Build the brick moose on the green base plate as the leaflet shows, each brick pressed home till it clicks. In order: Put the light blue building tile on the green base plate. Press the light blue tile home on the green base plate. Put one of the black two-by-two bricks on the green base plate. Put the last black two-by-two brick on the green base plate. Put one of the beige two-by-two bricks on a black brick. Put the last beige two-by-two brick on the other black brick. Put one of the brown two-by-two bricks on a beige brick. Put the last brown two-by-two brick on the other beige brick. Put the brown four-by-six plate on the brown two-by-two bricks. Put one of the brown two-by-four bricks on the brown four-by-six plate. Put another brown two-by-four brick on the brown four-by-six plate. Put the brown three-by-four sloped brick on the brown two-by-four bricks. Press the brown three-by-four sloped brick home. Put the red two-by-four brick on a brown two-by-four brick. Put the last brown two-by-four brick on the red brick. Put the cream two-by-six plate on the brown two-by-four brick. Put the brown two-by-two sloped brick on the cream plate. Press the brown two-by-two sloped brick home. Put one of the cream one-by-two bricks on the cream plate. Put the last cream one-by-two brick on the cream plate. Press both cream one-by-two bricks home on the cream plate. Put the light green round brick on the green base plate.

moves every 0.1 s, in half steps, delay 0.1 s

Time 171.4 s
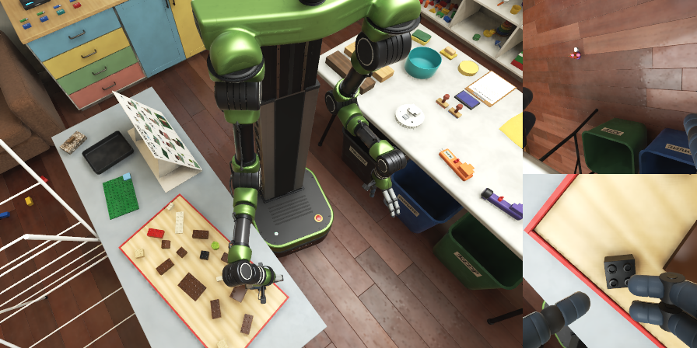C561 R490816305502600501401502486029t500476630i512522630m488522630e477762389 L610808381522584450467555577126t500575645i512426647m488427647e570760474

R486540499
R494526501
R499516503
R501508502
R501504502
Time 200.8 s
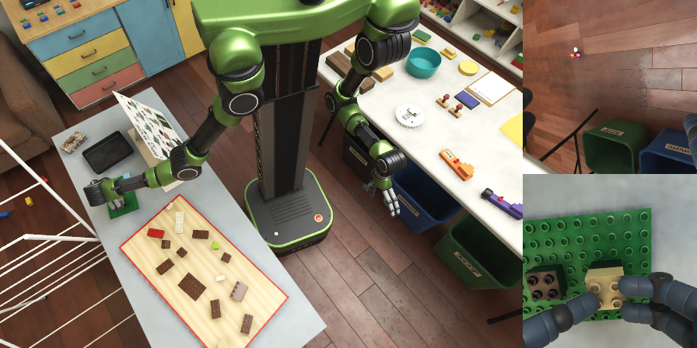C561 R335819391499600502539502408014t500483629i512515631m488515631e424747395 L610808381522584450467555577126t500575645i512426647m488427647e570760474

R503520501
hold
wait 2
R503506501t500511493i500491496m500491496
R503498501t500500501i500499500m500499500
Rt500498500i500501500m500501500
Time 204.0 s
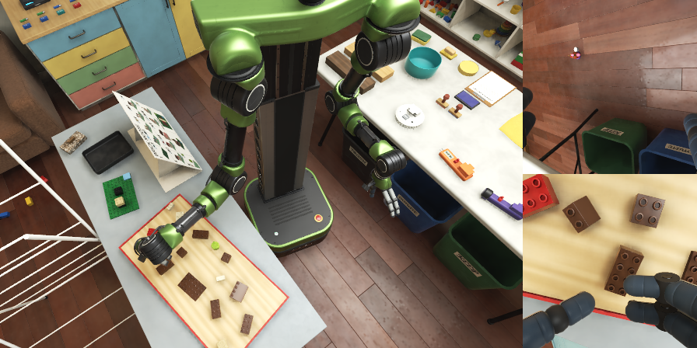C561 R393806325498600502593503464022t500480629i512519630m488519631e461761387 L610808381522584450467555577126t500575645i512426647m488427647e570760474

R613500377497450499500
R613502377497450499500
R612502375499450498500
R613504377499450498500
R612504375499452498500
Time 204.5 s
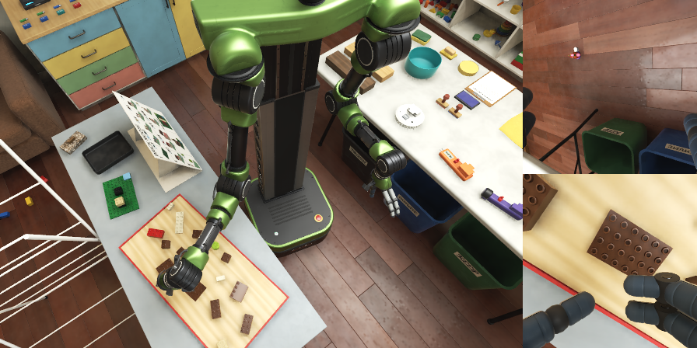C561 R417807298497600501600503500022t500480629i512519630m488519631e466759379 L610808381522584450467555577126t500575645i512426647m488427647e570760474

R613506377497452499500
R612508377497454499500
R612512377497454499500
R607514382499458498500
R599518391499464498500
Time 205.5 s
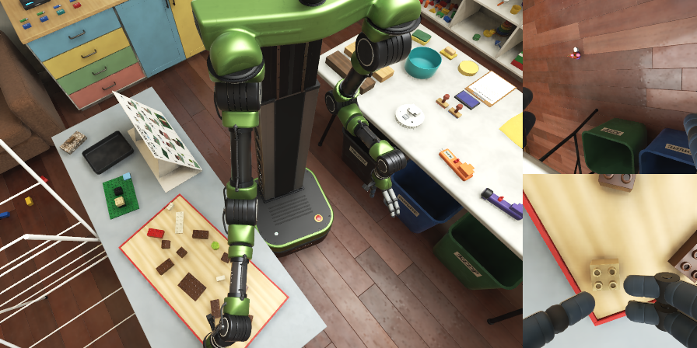C561 R455815255498600499588502548022t500480629i512519630m488519631e475744350 L610808381522584450467555577126t500575645i512426647m488427647e570760474

hold
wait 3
R499498503
R497498504
hold
hold
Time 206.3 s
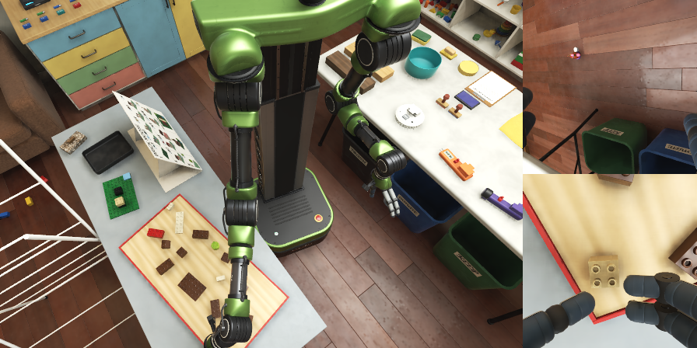C561 R456815255498600499588502548022t500480629i512519630m488519631e475743349 L610808381522584450467555577126t500575645i512426647m488427647e570760474

hold
R496518502500502500500
R493536499500504500500
R493544499
R496538500
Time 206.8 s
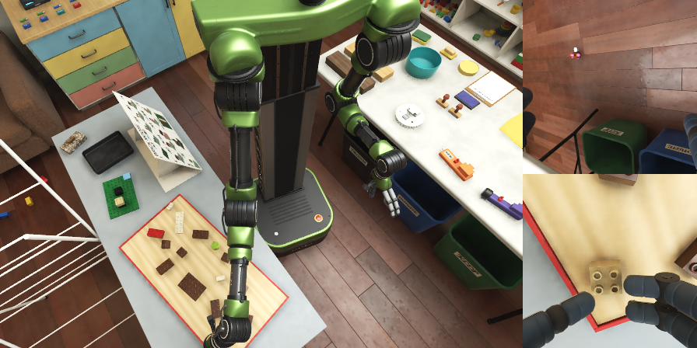C561 R455819255498600499588502547022t500480629i512519630m488519631e475742348 L610808381522584450467555577126t500575645i512426647m488427647e570760474

R498526501
R499516503
R501506502
hold
hold
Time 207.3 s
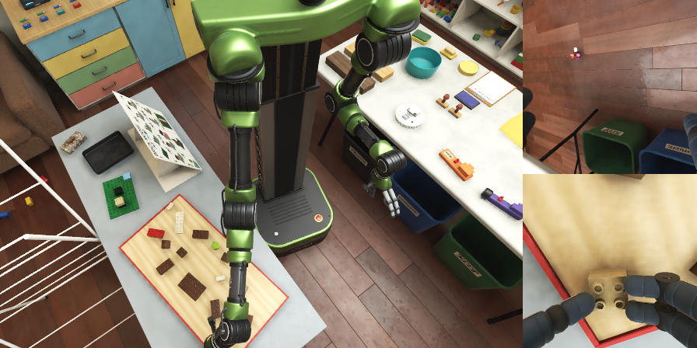C561 R454824254498600499589502546022t500480629i512519630m488519631e475739345 L610808381522584450467555577126t500575645i512426647m488427647e570760474

hold
Rt500504500i500496500m500496500
Ri500495500m500495500
Rt500504500m500495500
Rt500504500i500495500m500495500
Rt500500501i500499500m500495500
Rt500507496i500494497m500495497
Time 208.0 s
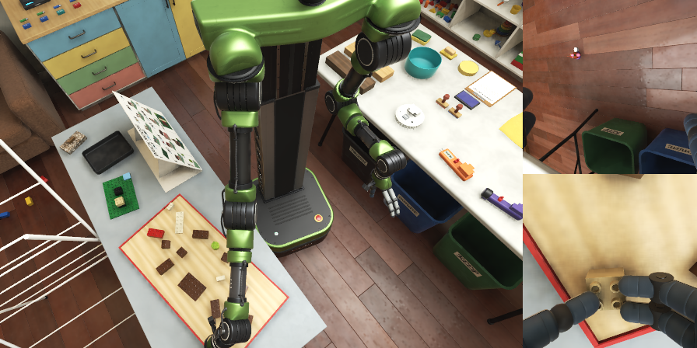C561 R454824254498600499589502546015t500483629i512515631m488515631e475739345 L610808381522584450467555577126t500575645i512426647m488427647e570760474

Rt500515489i500489493m500489493
Rt500521483i500484490m500485489
Rt500521484m500484490
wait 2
R501486502
R497472506500502500500
R481454524500504500500
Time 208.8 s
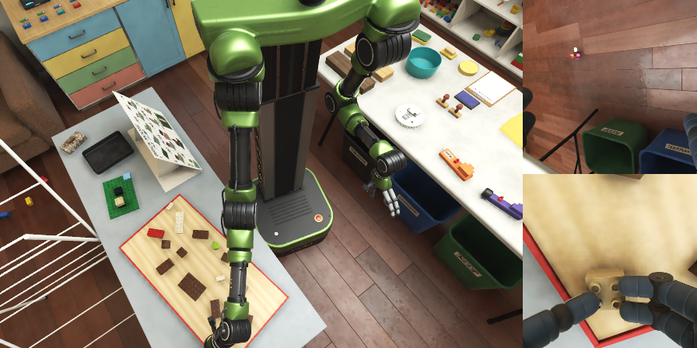C561 R454823254498600499589502546014t500483629i512515631m488514631e475739345 L610808381522584450467555577126t500575645i512426647m488427647e570760474

R461444550500508500500t500518488i500486493m500486492
R435444582500516500500t500516490i500488494m500488493
R418448605500524500500t500518488i500487493m500487492
R404456619500530500500t500520486i500485492m500485491
R400464623500536500500t500521484i500484491m500484490
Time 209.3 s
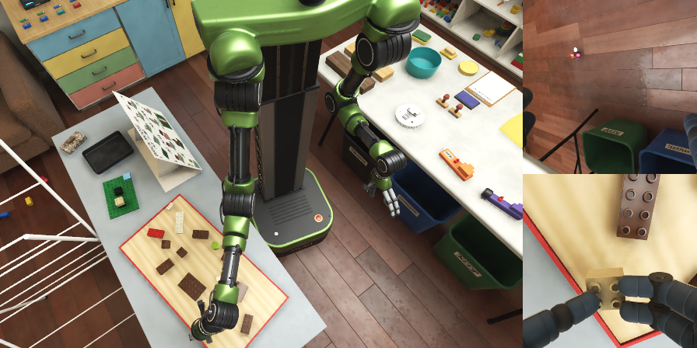C561 R443812268498600499593502537014t500483629i512515631m488514631e472750358 L610808381522584450467555577126t500575645i512426647m488427647e570760474

R397470625503538501500
R397474625503540501500
R397476625503542501500
R397478627501542502500
R396480628501544502500
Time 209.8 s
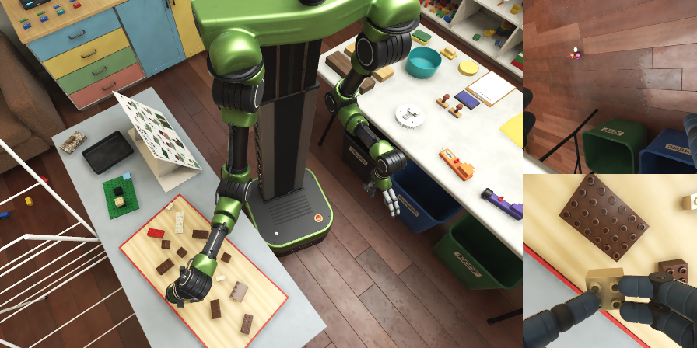C561 R422807293498600499600502510014t500483629i512515631m488514631e468758376 L610808381522584450467555577126t500575645i512426647m488427647e570760474

R396482628500542500500
R395484626502544499500
R397486627502544499500
R397488627503544501500
R397490627501542502500
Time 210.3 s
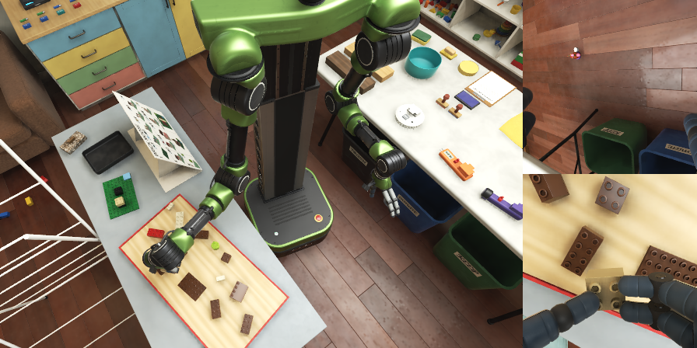C561 R399803320499600500598501478014t500483629i512515631m488514631e464761387 L610808381522584450467555577126t500575645i512426647m488427647e570760474

R397490625501542502500
R397492627501544502500
R397492627501544502500
R397494627503544501500
R397496625503542501500
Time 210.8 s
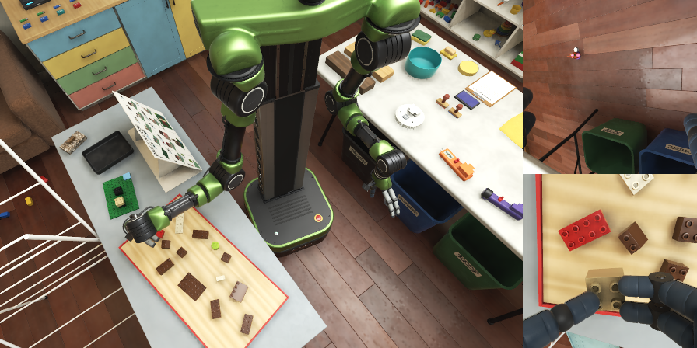C561 R380802344498600500587501451014t500483629i512515631m488514631e459761392 L610808381522584450467555577126t500575645i512426647m488427647e570760474

R397498625501542502500
R397502625501542502500
R397502625501542502500
R397506625501542502500
R397508627501540502500
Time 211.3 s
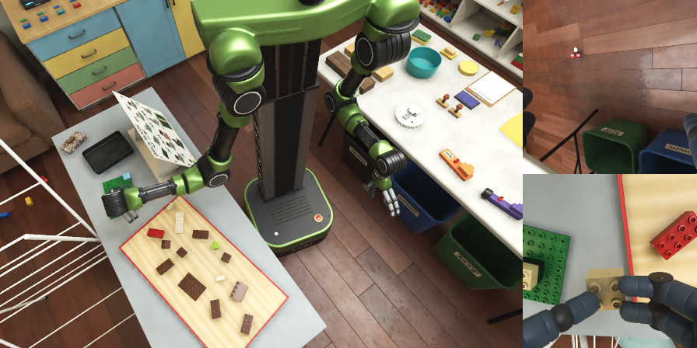C561 R355802373499600501566501425014t500483629i512515631m488514631e447758394 L610808381522584450467555577126t500575645i512426647m488427647e570760474

R399514626501538502500
R402520622501536502500
R410528611501530502500
R422536596500524500500
R444540570
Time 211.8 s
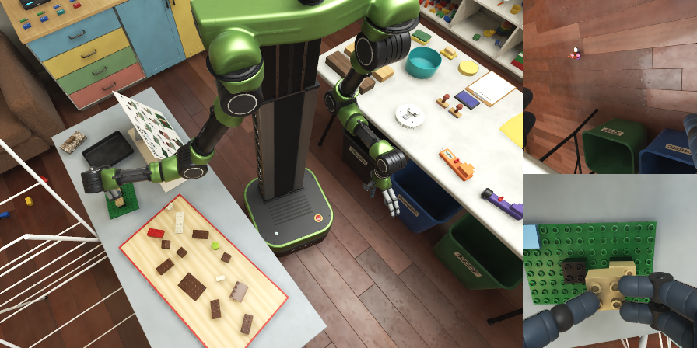C561 R334807398499600501544502410014t500483629i512515631m488514631e429750398 L610808381522584450467555577126t500575645i512426647m488427647e570760474

R464542544501506502500
R484534522
R495526507
R501516502t500520486i500485492
R502512499t500516489i500488494m500487493
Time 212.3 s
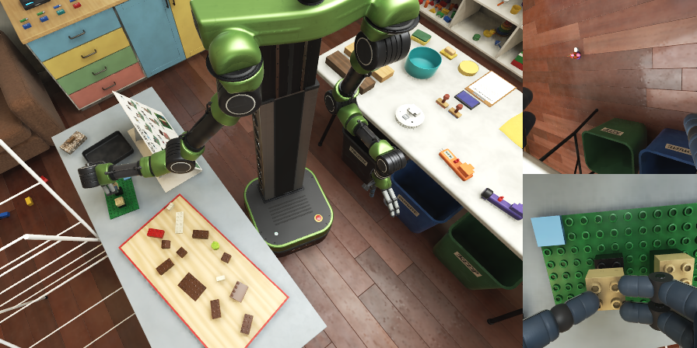C561 R328815406499600502540502408014t500483629i512515631m488514631e420744401 L610808381522584450467555577126t500575645i512426647m488427647e570760474

R501508502t500516490m500488493
R501506502
hold
hold
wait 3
R504498498
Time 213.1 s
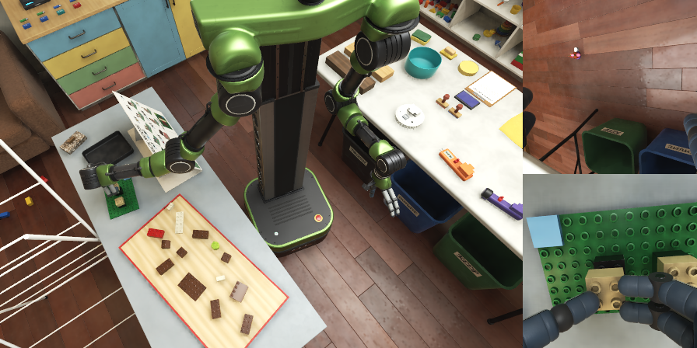C561 R328816406499600502540502408014t500483629i512515631m488514631e419744401 L610808381522584450467555577126t500575645i512426647m488427647e570760474

hold
hold
R503498501
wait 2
R505500502
R507500501500498500500
R507506501
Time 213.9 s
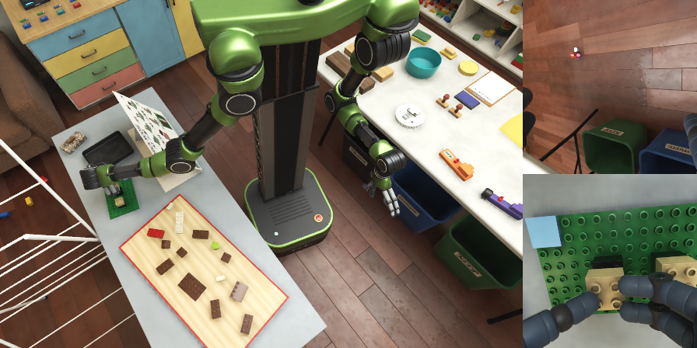C561 R328816406499600502540502408014t500483629i512515631m488514631e420744401 L610808381522584450467555577126t500575645i512426647m488427647e570760474

R504510500
R503514501
R501514502
R501514502
R503514501
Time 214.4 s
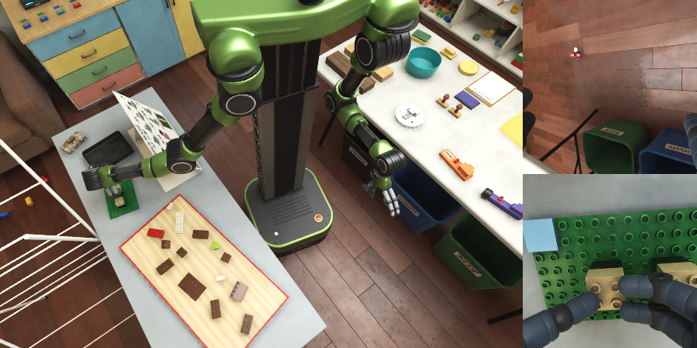C561 R329818405499600502541502409014t500483629i512515631m488514631e420745401 L610808381522584450467555577126t500575645i512426647m488427647e570760474

R504518500t500518488i500487494m500486492
R504520500t500520486i500486493m500485491
R504520500t500521484i500484491m500483490
R504516500
hold
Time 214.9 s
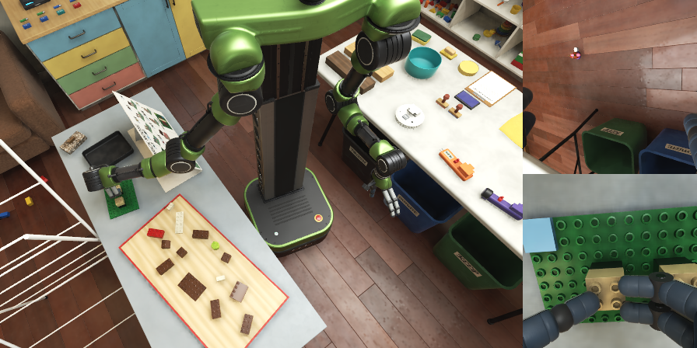C561 R329820406498600502541503409014t500483629i512515631m488515631e419744400 L610808381522584450467555577126t500575645i512426647m488427647e570760474

Ri500484492
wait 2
R503506501t500512494i500492497m500491496
R503498501t500499500i500499500m500499500
R503496501t500498500i500501500m500501500
Rt500497500i500503500m500503500
hold
Ri500503500m500503500
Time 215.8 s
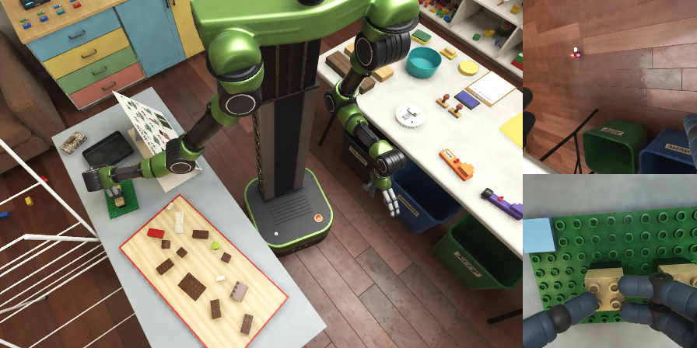C561 R329820405499600502541502409015t500482629i512515630m488514630e420744400 L610808381522584450467555577126t500575645i512426647m488427647e570760474

Ri500502500m500503500
Ri500502500
R500498500
R500494500
R501484502
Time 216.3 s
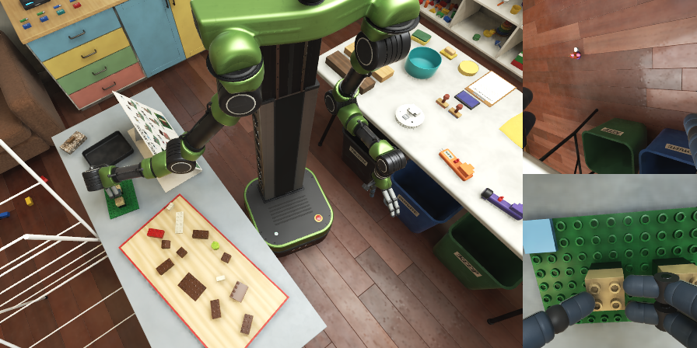C561 R329819405499600502541502409021t500480629i512519630m488519630e420744400 L610808381522584450467555577126t500575645i512426647m488427647e570760474

R503472501
R519462492500498500500
R544454477500496500500
R578456454500492500500
R609462436500486500500
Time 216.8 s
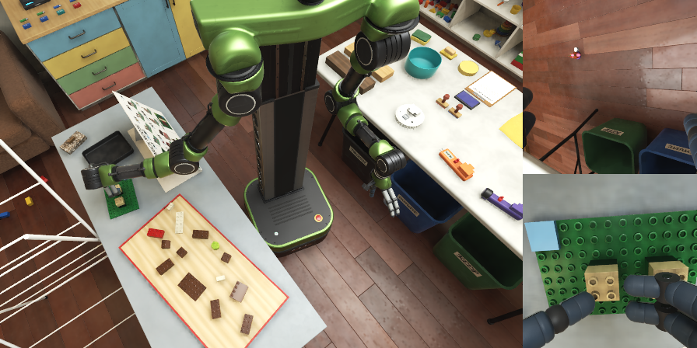C561 R331814404499600502542502409022t500480629i512519631m488519630e424747400 L610808381522584450467555577126t500575645i512426647m488427647e570760474

R630472424499480498500
R640478419499476498500
R642484418499474498500
R642488418499474498500
R642492418499474498500
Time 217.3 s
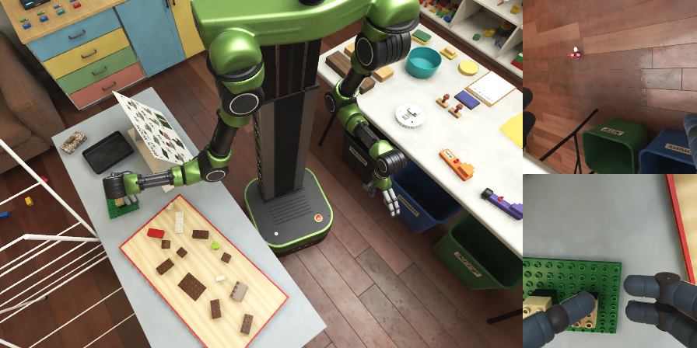C561 R356808389498600502553502416022t500480629i512519631m488519630e449760400 L610808381522584450467555577126t500575645i512426647m488427647e570760474

R642494418499474498500
R642496418499474498500
R642498418499472498500
R642500418499472498500
R642502418499472498500
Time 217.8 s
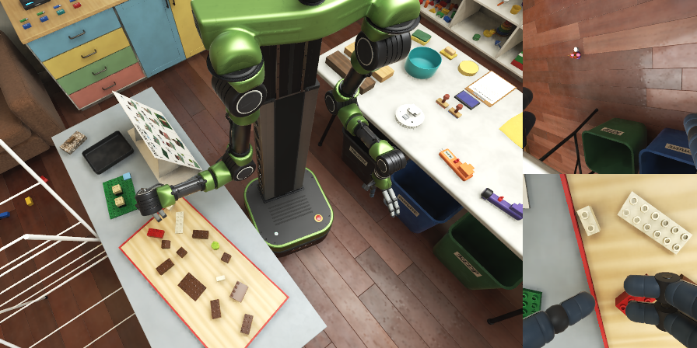C561 R386806371498600501569503427022t500480629i512519631m488519630e471764404 L610808381522584450467555577126t500575645i512426647m488427647e570760474

R639504417499474498500
R639504417499474498500
R639506417499474498500
R640508419499474498500
R640512419499474498500
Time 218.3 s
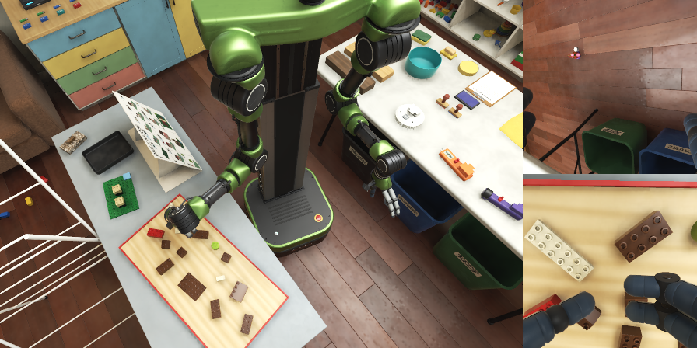C561 R415807354497600501581503442022t500480629i512519631m488519630e480765412 L610808381522584450467555577126t500575645i512426647m488427647e570760474

R640516419499474498500
R633520423498476496500
R623524428498480496500
R599528443500486496500
R572530457499492498500
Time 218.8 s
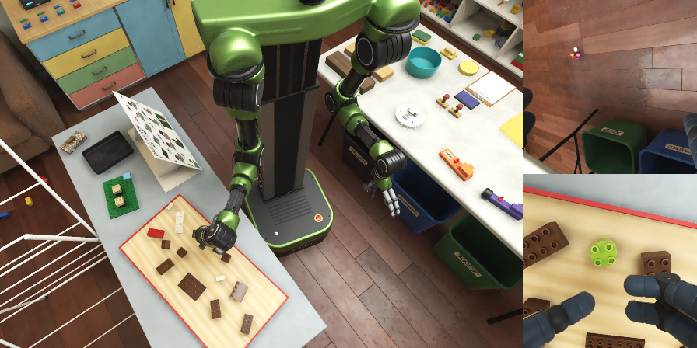C561 R441810338497600501590503456022t500480629i512519631m488519630e479765413 L610808381522584450467555577126t500575645i512426647m488427647e570760474

R545526474
hold
hold
hold
hold
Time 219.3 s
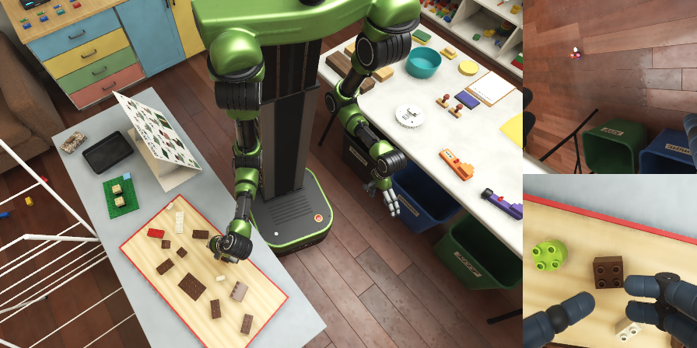C561 R453815331497600501592503460022t500480629i512519631m488519630e478765410 L610808381522584450467555577126t500575645i512426647m488427647e570760474

hold
R501500502
R501510502
R501530502500504500500
R498542501
R498542501
R498532501
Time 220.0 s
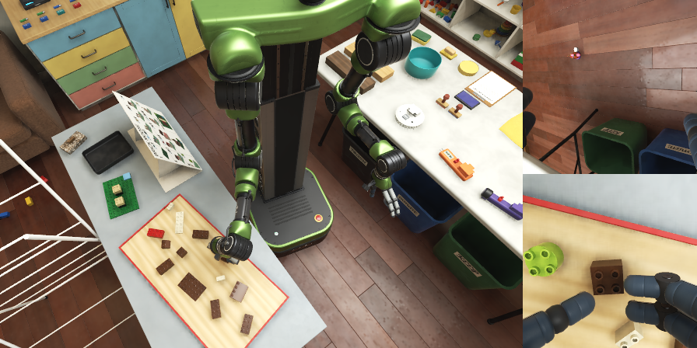C561 R454819331498600501591502459022t500480629i512519631m488519630e478765409 L610808381522584450467555577126t500575645i512426647m488427647e570760474

R501522502
R501514502
hold
hold
hold
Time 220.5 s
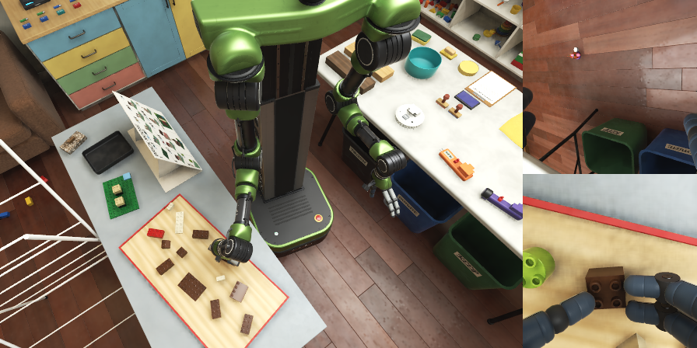C561 R453824331498600501591502459022t500480629i512519631m488519630e478765409 L610808381522584450467555577126t500575645i512426647m488427647e570760474

hold
hold
R499498503
R497498504
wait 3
Rt500504500i500496500m500496500
R500500500i500495500m500495500
Rt500504500i500495500
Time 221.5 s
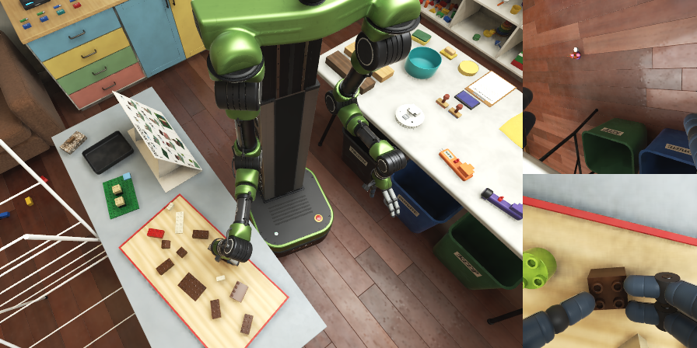C561 R453824331498600501591502459021t500480629i512519631m488519630e478765409 L610808381522584450467555577126t500575645i512426647m488427647e570760474

Rt500505500i500495500m500495500
Rt500500501i500499500m500499500
Rt500508495i500494497m500494497
Rt500515489i500488493m500489493
Rt500521484i500484490m500484490
hold
Ri500483490
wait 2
R499488503
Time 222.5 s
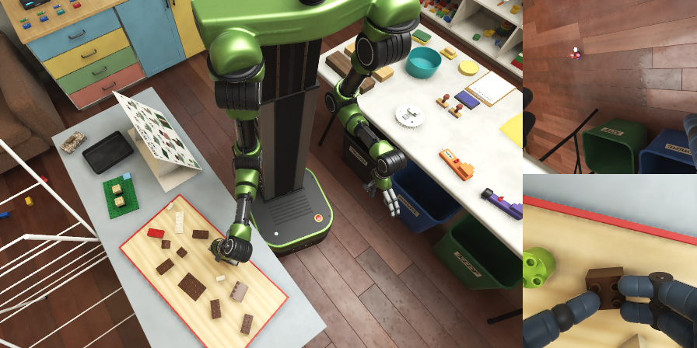C561 R453824331498600501591502459014t500483630i512515631m488515631e478765409 L610808381522584450467555577126t500575645i512426647m488427647e570760474

R496474505
R477450517500502500500
R452434530500504500500
R416432551500510500500
R389440568500516500500
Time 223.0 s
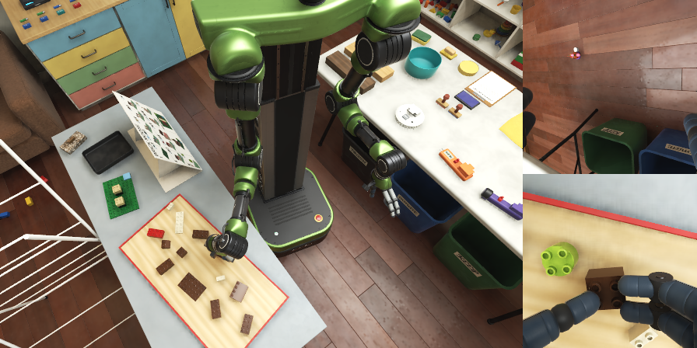C561 R448816334498600501591502458014t500484629i512515631m488515631e478765411 L610808381522584450467555577126t500575645i512426647m488427647e570760474

R370452580500520500500
R363462584500524500500
R362470585501526502500
R360476586501526502500
R359478584501526502500
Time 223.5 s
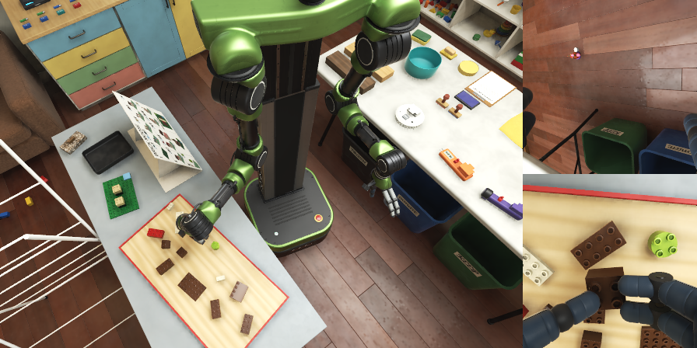C561 R421807350499600500583501444014t500484629i512515631m488515631e480765413 L610808381522584450467555577126t500575645i512426647m488427647e570760474

R358482587501526502500
R358484587502526504500
R358488587502526504500
R357490585502526504500
R357492585501528502500
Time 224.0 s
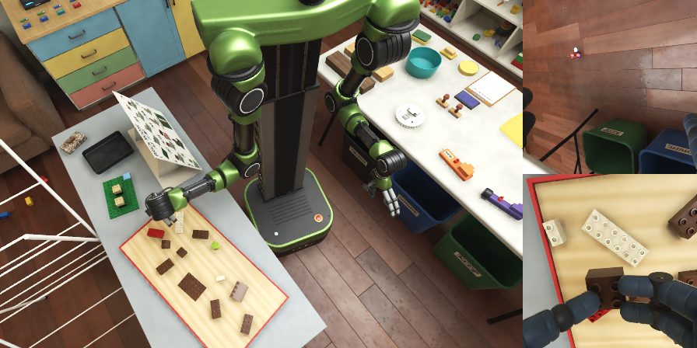C561 R392803368499600501571501429014t500484629i512515631m488515631e474765406 L610808381522584450467555577126t500575645i512426647m488427647e570760474

R357494585501528502500
R358496587501528502500
R358498587501526502500
R358502587501526502500
R357504585501524502500
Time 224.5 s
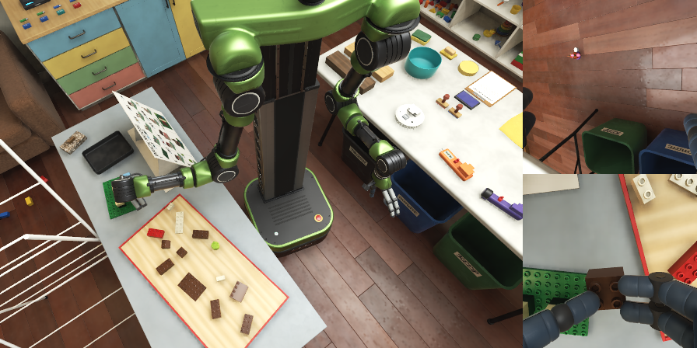C561 R365803384500600501557501418014t500484629i512515631m488515631e454761400 L610808381522584450467555577126t500575645i512426647m488427647e570760474

R359508584501524502500
R369512578501520502500
R385518570501518502500
R414522552
R442526535
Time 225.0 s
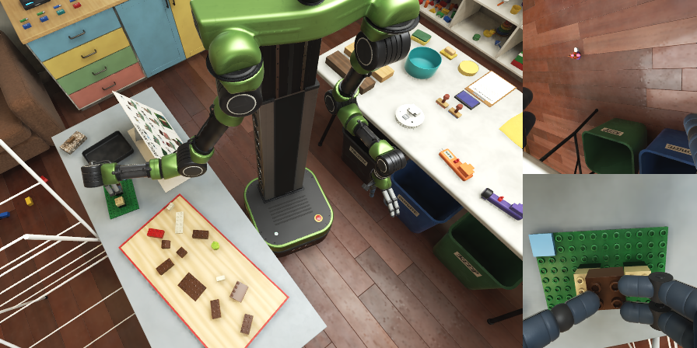C561 R334806403500600501542501409014t500484629i512515631m488515631e429750400 L610808381522584450467555577126t500575645i512426647m488427647e570760474

R468524517
R486520507
R496516502501502502500
R502512499
R502510499
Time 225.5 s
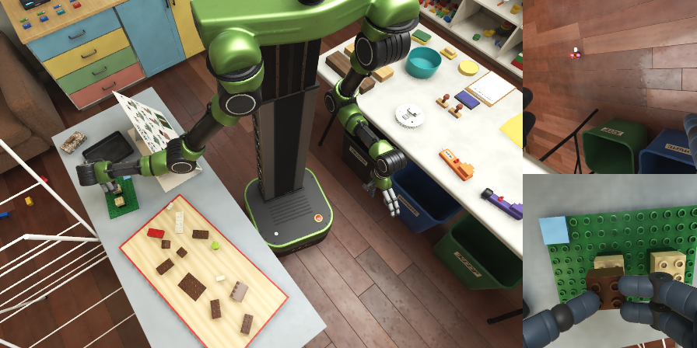C561 R328810406500600502540502408014t500484629i512515631m488515631e420745401 L610808381522584450467555577126t500575645i512426647m488427647e570760474

hold
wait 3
R503500501
hold
R504500500
hold
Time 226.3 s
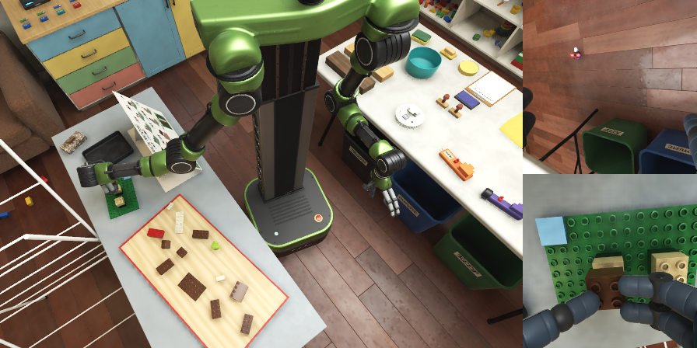C561 R328812406500600502540502408014t500484629i512515631m488515631e420745401 L610808381522584450467555577126t500575645i512426647m488427647e570760474

hold
hold
R503500501
R504502500
R504506500
R503508501
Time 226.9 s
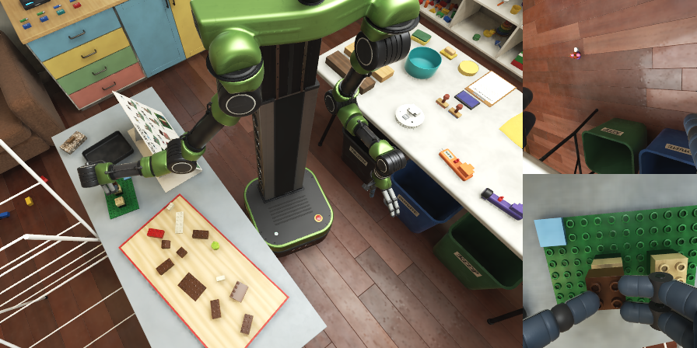C561 R329812406500600502540502408014t500484629i512515631m488515631e421745401 L610808381522584450467555577126t500575645i512426647m488427647e570760474

R501512502
R501512502
R503512501
R503514501
R504518500
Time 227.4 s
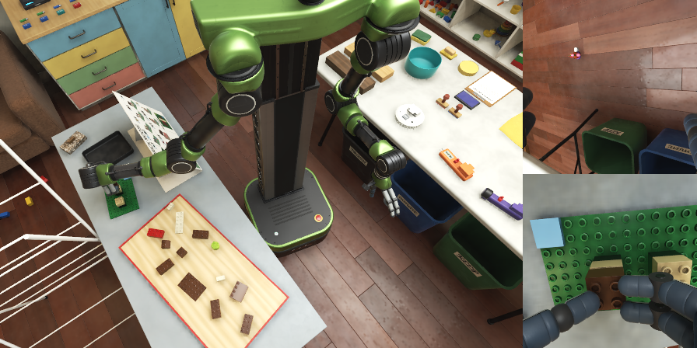C561 R329814406499600502540502408014t500484629i512515631m488515631e420745401 L610808381522584450467555577126t500575645i512426647m488427647e570760474

R504522500
hold
R504518500
hold
hold
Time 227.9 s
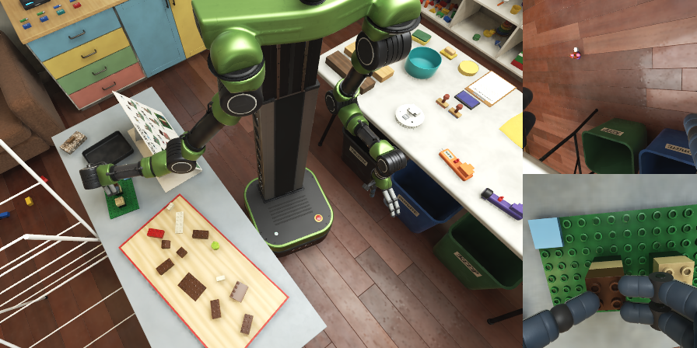C561 R329815406499600502540503408014t500483629i512515630m488515630e420744400 L610808381522584450467555577126t500575645i512426647m488427647e570760474

R503508501t500517489i500487493m500488494
R503500501t500506497i500495498m500495498
R503498501t500499500i500501500m500501500
Rt500498500i500502500m500502500
R503498501498500501500t500497500i500503500m500503500
Ri500503500m500503500
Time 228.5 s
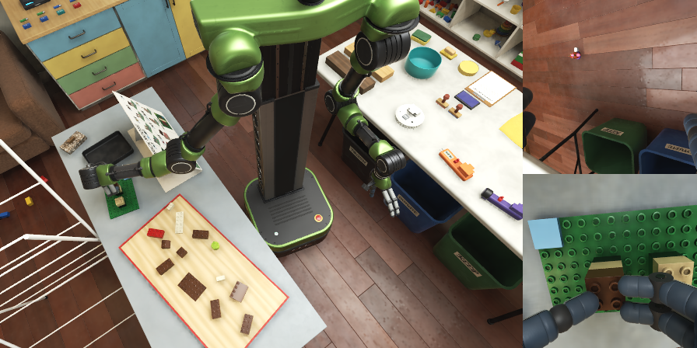C561 R329815406500600502540502408015t500483629i512515630m488515630e420745400 L609808381522584450467555577126t500575645i512426647m488427647e570760474

Rt500498500
Ri500502500m500502500
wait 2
R500498500
hold
R501496502
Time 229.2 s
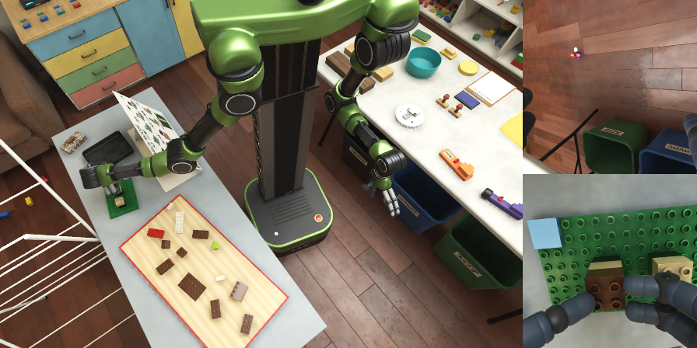C561 R329815405499600502540502408022t500480629i512519631m488519630e421745401 L610808381522584450467555577126t500575645i512426647m488427647e570760474

hold
R501498502
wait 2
R500494500
R503488501
R503478501
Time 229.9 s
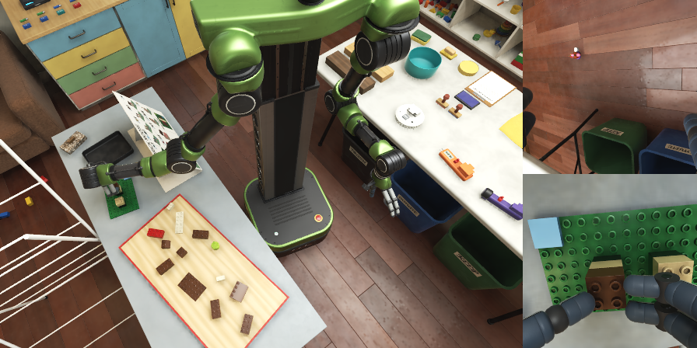C561 R329815406499600502540502408022t500480629i512519631m488519630e420745401 L610808381522584450467555577126t500575645i512426647m488427647e570760474

R507468496
R525456480500498500500
R549452456500494500500
R581458430500488500500
R602468410500480500500
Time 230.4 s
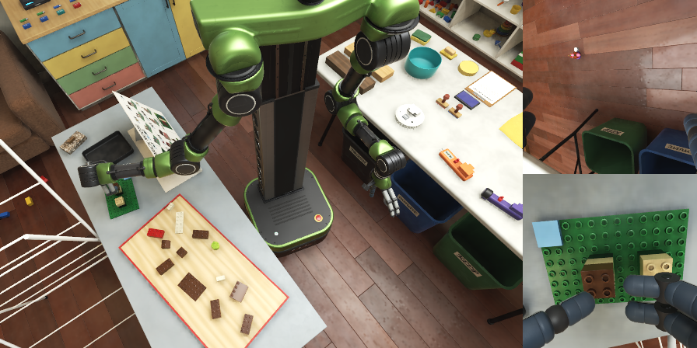C561 R332808403499600502541502409022t500480629i512519631m488519630e425748400 L610808381522584450467555577126t500575645i512426647m488427647e570760474

R616478398500476500500
R621484395500474500500
R622490392499472498500
R621494395501472497500
R620498393501472497500
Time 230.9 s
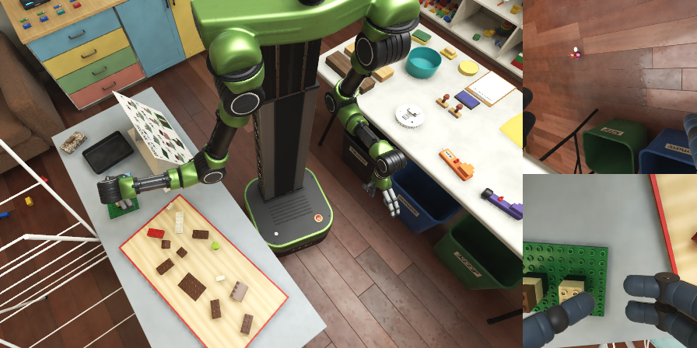C561 R354803382498600502555503416022t500480629i512519631m488519630e446758397 L610808381522584450467555577126t500575645i512426647m488427647e570760474

R621500395499472498500
R621502395499470498500
R621504395499470498500
R620506393499470498500
R620510393499472498500
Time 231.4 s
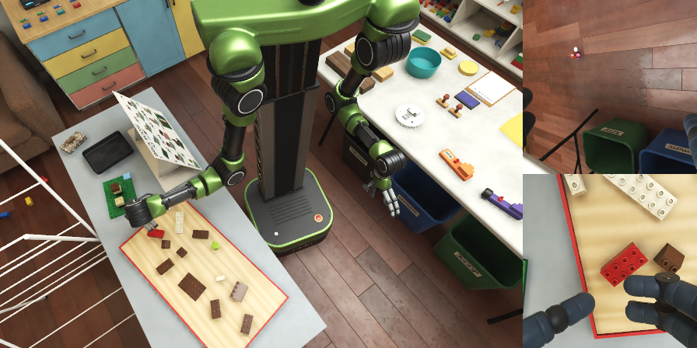C561 R380803359498600502571503430022t500480629i512519631m488519630e461762397 L610808381522584450467555577126t500575645i512426647m488427647e570760474

R620512393499472498500
R619516396499472498500
R619520396499472498500
R616526398499474498500
R607532407499478498500
